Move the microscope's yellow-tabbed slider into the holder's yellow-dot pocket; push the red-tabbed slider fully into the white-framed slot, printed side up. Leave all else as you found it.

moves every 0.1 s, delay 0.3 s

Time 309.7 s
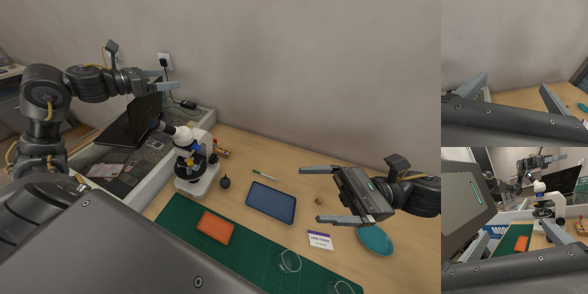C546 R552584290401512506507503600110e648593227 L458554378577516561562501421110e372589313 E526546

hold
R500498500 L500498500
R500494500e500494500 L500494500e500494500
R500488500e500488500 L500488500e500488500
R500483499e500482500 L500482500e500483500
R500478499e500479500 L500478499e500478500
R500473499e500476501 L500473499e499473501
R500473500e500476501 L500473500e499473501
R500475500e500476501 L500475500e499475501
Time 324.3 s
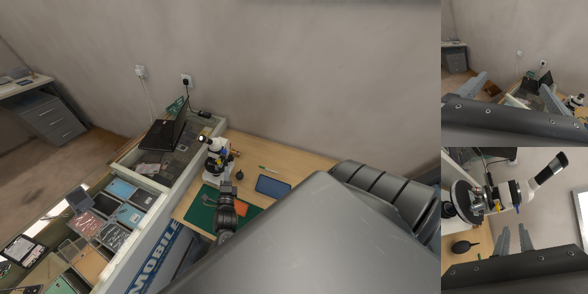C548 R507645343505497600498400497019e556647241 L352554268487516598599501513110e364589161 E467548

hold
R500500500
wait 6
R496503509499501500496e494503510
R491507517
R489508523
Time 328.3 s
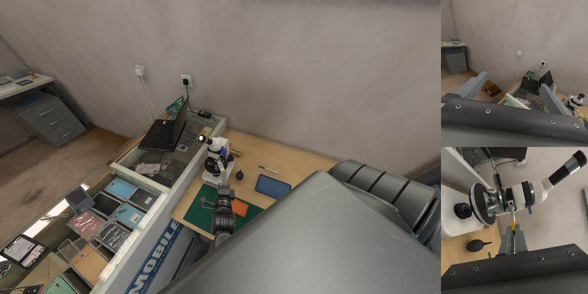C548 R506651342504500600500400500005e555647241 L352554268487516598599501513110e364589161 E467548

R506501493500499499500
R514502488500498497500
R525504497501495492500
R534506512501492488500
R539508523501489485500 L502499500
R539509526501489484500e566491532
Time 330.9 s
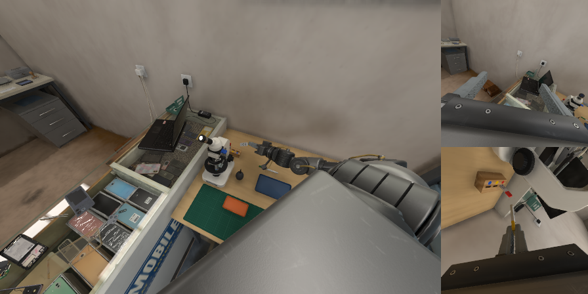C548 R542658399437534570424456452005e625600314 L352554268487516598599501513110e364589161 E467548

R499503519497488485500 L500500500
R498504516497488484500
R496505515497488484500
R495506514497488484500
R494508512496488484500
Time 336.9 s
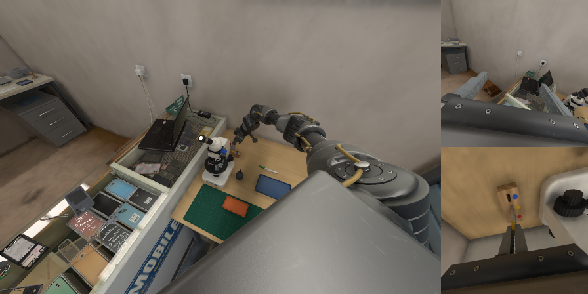C548 R522680415464592516460500409005e574596353 L352554268487516598599501513110e364589161 E467548

R500506500500501500513
hold
hold
L500500501
hold
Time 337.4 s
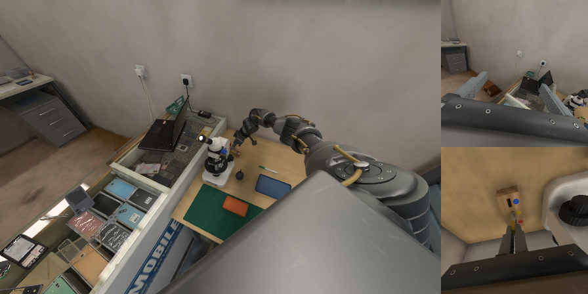C548 R522684415464592516459500409010e572598353 L352554268487516598599501513110e364589161 E467548

hold
hold
R494497503
R488495506
R485496507
R486500506
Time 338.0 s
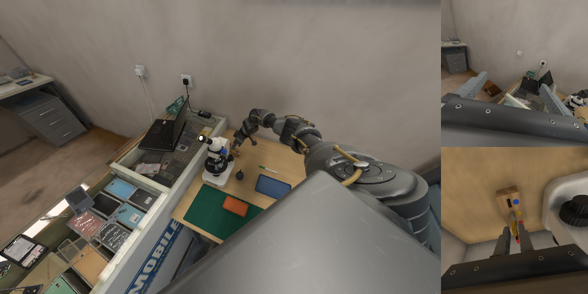C548 R522684416464592516459500409018e571598353 L352554268487516598599501513110e364589161 E467548

R488502505
R492503504
hold
hold
hold
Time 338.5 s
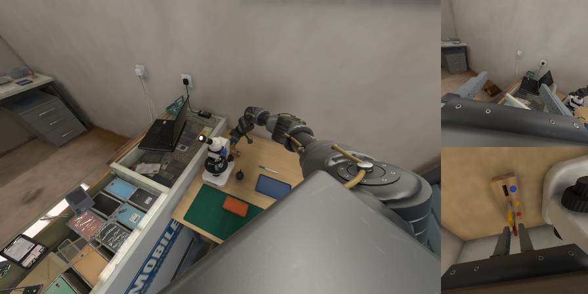C548 R515684418464592516459500409018e562597355 L352554268487516598599501513110e364589161 E467548

R500500500500500500482
hold
R499500500 L500500499
R500500500 L500500500
hold
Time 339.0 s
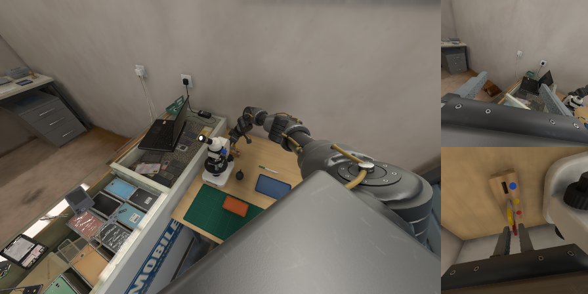C548 R514684419464592516459500409007e561597355 L352554268487516598599501513110e364589161 E467548

hold
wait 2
R501490500
R500480499
R500471500
R500468499
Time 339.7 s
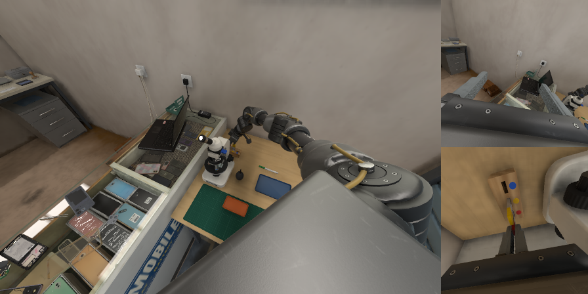C548 R515683419464592516459500409005e562596355 L352554268487516598599501513110e364589161 E467548

R500469500
R500474500
R500481500
R500488500
R500494499
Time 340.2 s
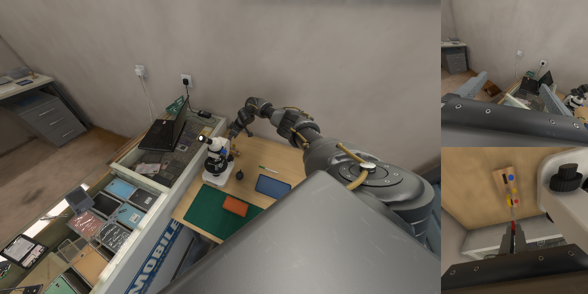C548 R514668419464592517459501409005e570591357 L352554268487516598599501513110e364589161 E467548

hold
R500499500
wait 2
R501489500
R504479501501502502500
R508476502503506506500e529494494
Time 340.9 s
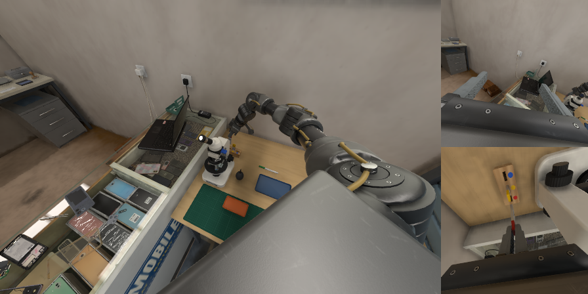C548 R515665419464592516459500409005e571589357 L352554268487516598599501513110e364589161 E467548

R512481500505510510500
R514484499506513513500 L501499499
R513486499506513515500 L501499499
R512487499506513515500
R512488498507513515500
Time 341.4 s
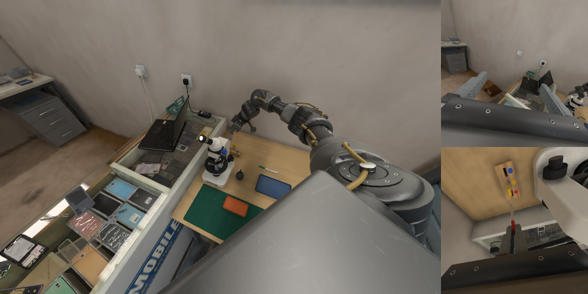C548 R518656419458587525450501413005e586589353 L352554268487516598599501513110e364589161 E467548

R512490495507513515500
R513492493506513515500
R513494491505513515500
R512497489505513515500
R512499486505513515500
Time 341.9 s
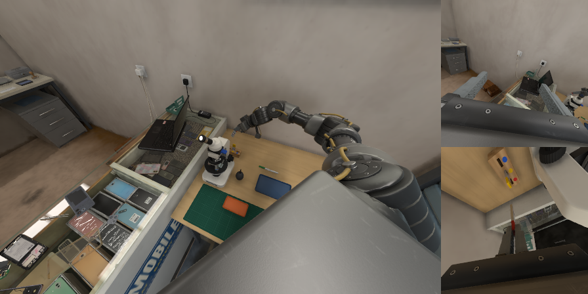C548 R524650418446571545432494427005e606591341 L352554268487516598599501513110e364589161 E467548

R512501484504514515500
R512503482504514516500
R511505479504513516500 L500500500
R512507477503513515500e512511478
R512508475503513515500e509515478
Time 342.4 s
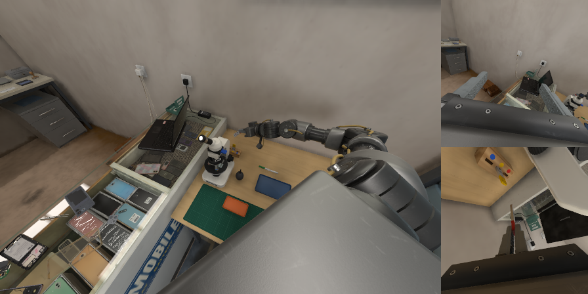C548 R531649411442552563420479444005e618593329 L352554268487516598599501513110e364589161 E467548

R512510473502514516500
R511511471502514516500
R510509470502513516500
R509510468502513516500
R508509467501513516500
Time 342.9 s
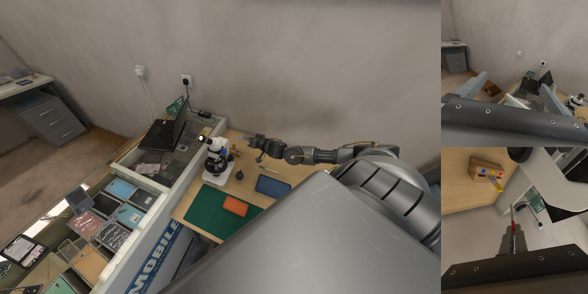C548 R537652399447534578418458462005e623601316 L352554268487516598599501513110e364588161 E467548

R505509467501513516500
R503507467501513516500
R500506466501512516500
R497504466501512517500
R494503467501512517500e477531461
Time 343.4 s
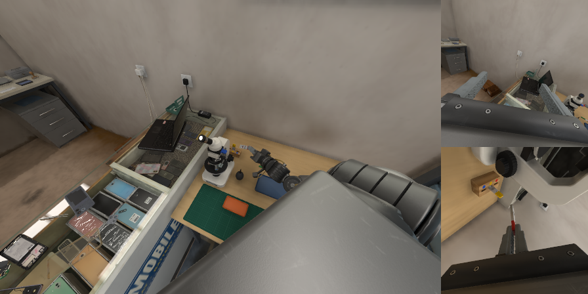C548 R541656383458519589426436479005e621617297 L352554268487516598599501513110e364588161 E467548

R489501467501511517500 L500500499
R485499468501511517500
R480497468501511518500
R477495468502510518500
R472494468502510518500
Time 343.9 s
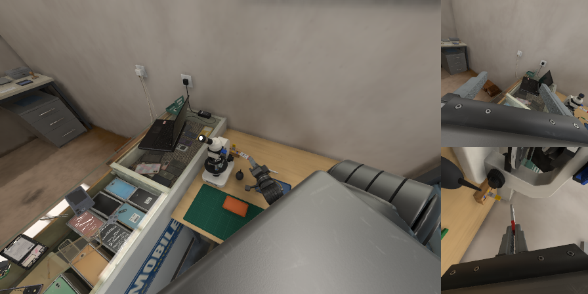C548 R538658365473508596446416492005e609633277 L352554268487516598599501513110e364589161 E467548

R469494470501510517500
R465492471500510518500
R462491472501509518500e440514460
R464491475501508516500e442508463 L500500501
R467493478500507514500e448504472
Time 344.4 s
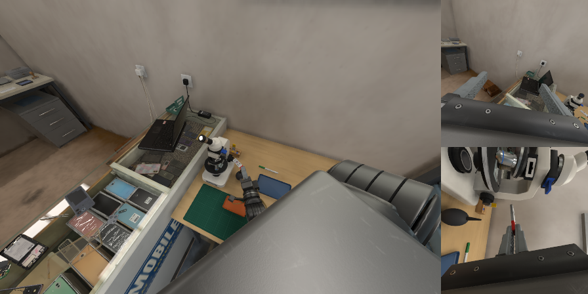C548 R525655349490501599473404498005e585645257 L352554268487516598599501513110e364589161 E467548

R472494487500505511500
R479496498500504507500
R487498506500502504500
R493500509
R498500507
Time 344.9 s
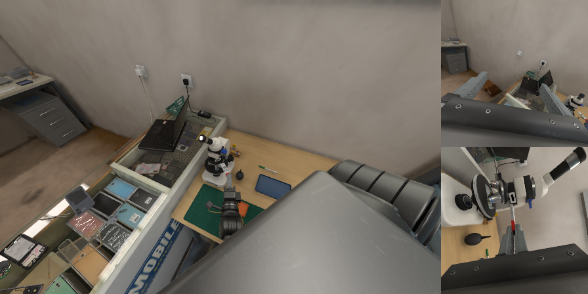C548 R509651339502500600498400500005e561648245 L352554268487516598599501513110e364589161 E467548

R500500503
hold
hold
hold
hold
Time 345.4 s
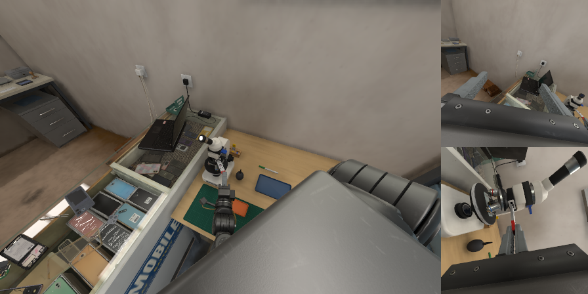C548 R506651342504500600500400500005e558648246 L352554268487516598599501513110e364589161 E467548

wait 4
R499499503500501500500
R498499506
R497499508
R498500507
R498500505
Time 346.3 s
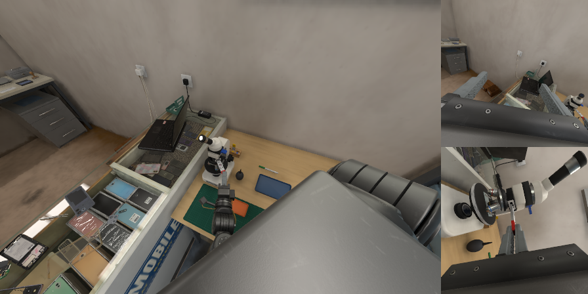C548 R505651343504500600500400500005e557648247 L352554268487516598599501513110e364589161 E467548

R499500504
R499500503
hold
hold
hold
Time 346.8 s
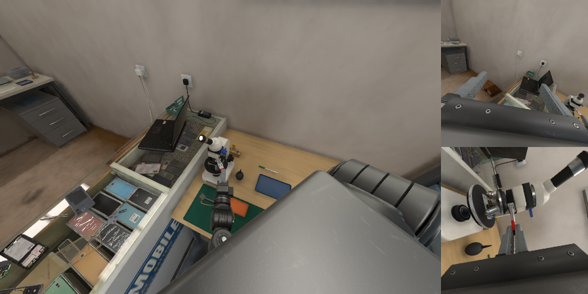C548 R504651345504500600500400500005e556649249 L352554268487516598599501513110e364589161 E467548

R498500507
R495500514
R493500519
R493500519
R494500519
R494500517
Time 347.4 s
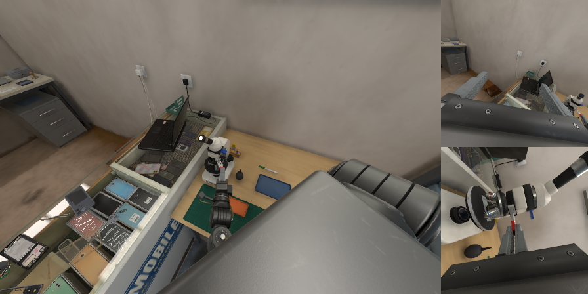C548 R503651349504500600500400500005e553650253 L352554268487516598599501513110e364589161 E467548

R495500515
R496500511 L500500501
R497500509
R497500507
hold
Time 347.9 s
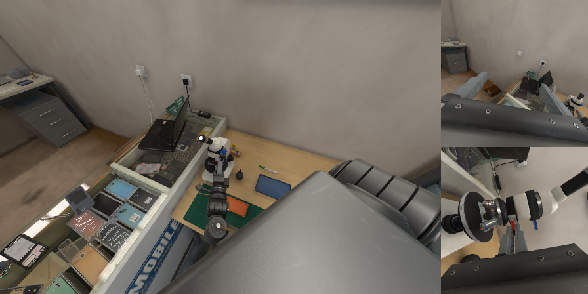C548 R500651357505500600500400500005e550650258 L352554268487516598599501513110e364589161 E467548

hold
hold
R499500502
R499500501500500500510
hold
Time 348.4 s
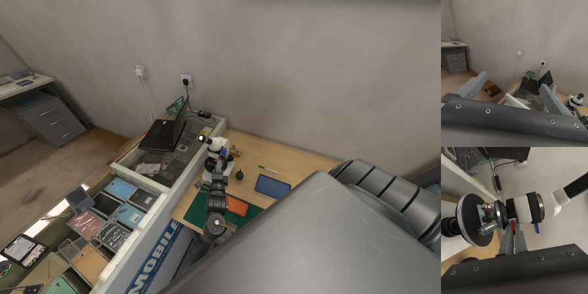C548 R499651359505500600500400500005e549650259 L352554268487516598599501513110e364589161 E467548

hold
hold
R502500499
R504500493
R506500484e510499491
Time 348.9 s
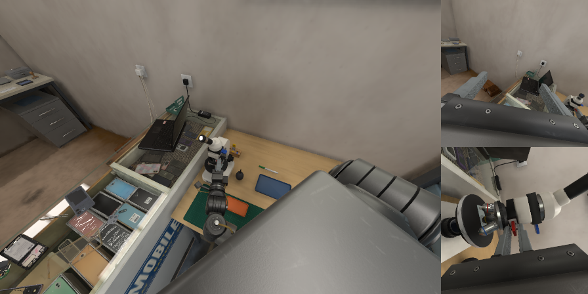C548 R499651358505500600500400500015e549650259 L352554268487516598599501513110e364589161 E467548

R507500476
R508500471
R506500468
R503500468
R502500472e503493473
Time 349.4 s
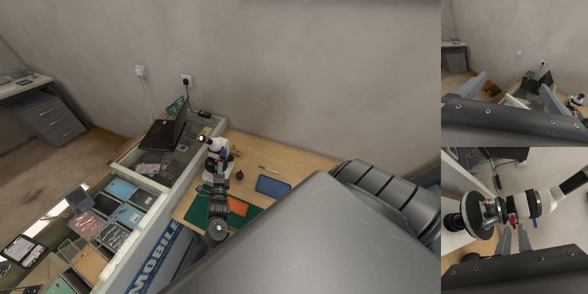C548 R502651351505500600500400500015e553650252 L352554268487516598599501513110e364589161 E467548

R501500478e500492473
R501500485e500494479
R501500490
R501500495
hold
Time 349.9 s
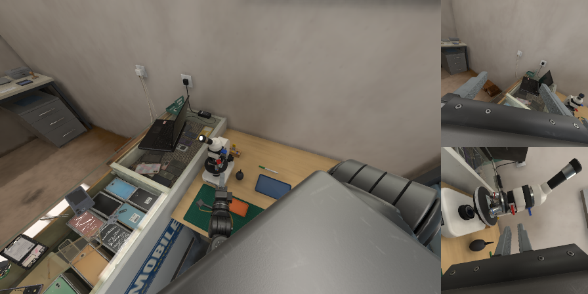C548 R503651337505500600500400500015e555646240 L352554268487516598599501513110e364589161 E467548

R500500500
hold
hold
hold
hold
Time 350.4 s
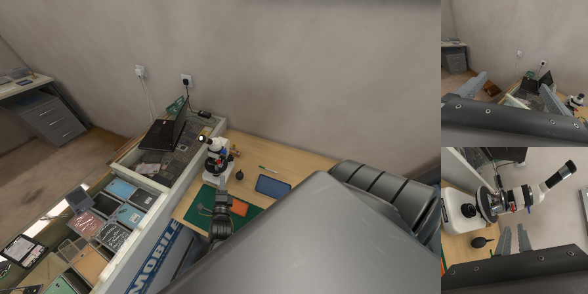C548 R503651335505500600500400500015e555646238 L352554268487516598599501513110e364589161 E467548

hold
hold
hold
hold
hold
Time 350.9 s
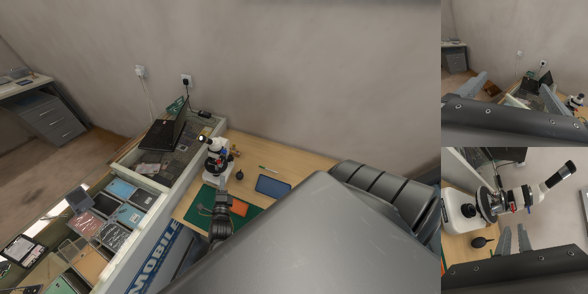C548 R503651335505500600500400500015e555646238 L352554268487516598599501513110e364589161 E467548

hold
hold
hold
hold
hold
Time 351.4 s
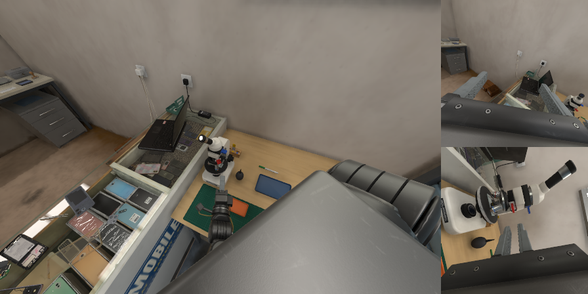C548 R503651335505500600500400500015e555646238 L352554268487516598599501513110e364589161 E467548

done
